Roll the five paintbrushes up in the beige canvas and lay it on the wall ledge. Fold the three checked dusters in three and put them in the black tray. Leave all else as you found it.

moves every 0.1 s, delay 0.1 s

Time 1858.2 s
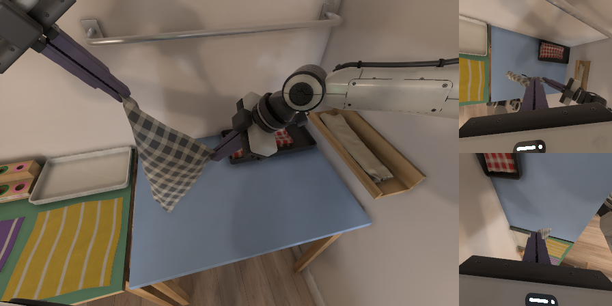C548 R491595333442580516509526404002e594526285 L454549329539587530576451542002e372524270 E508548

R516490512504502494500 L503504506501488500500
R516490512504502494500 L503504507501489500500e502495502
R516491512504502494500 L503504507501489499500
R515490512505502494500 L503504506502488499500
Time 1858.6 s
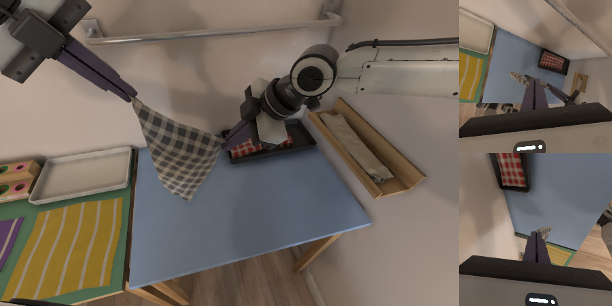C548 R498590338450583523509532406002e595520284 L455551332534586538567450554002e373523271 E508548

R515490512505502494500 L503505506502488500500
R516491511504502494500 L503505506501489500500
R516490512504502494500 L503505507501488499500
R515490512505502494500 L503504507501488499500
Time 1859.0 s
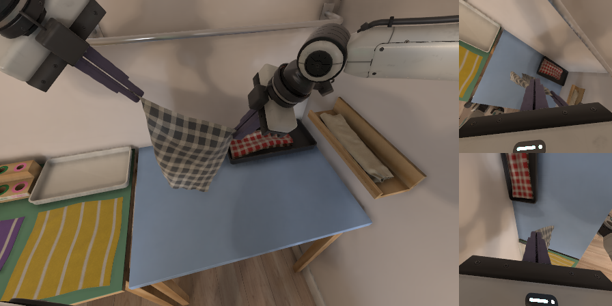C548 R506586343458586530509537408002e595515282 L456553335527585545556448564002e374522273 E508548

R515490512505502494500e499486496 L503504506501489500500
R516491512505502494500 L503504506502489500500
R516491512504502494500 L503506507502488500500
R515492512505502494500 L504508507501487499500
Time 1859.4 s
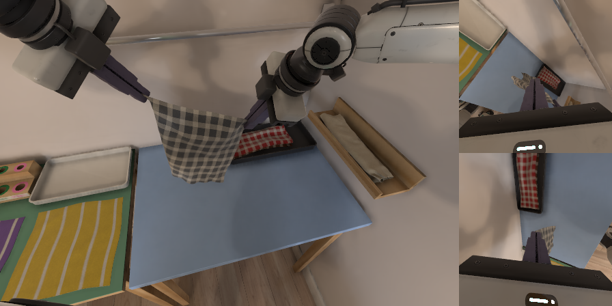C548 R512582349467587538510543410002e595510281 L458555338519584552544446572002e377521277 E508548

R513494512505503493500 L505510508501486499500
R512496512505503493500 L507512509502486500500
R512498513506502493500 L507515509502486500500
R512499512506502493500 L508516509502486499500
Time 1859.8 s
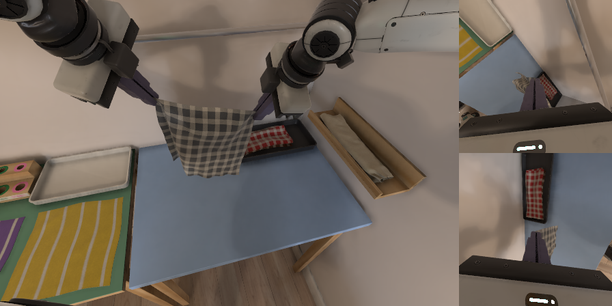C548 R518579354478586545511548413002e593507280 L460560342508582556527444578002e383519284 E508548

R512499512506503492500e490491500 L508517510502485499500e520496518
R511499512506503492500e489491501 L508517510502485499500
R512499513506503492500e491494501 L508516510502485500500
R512498513506502493500e491495502 L509517509502485500500
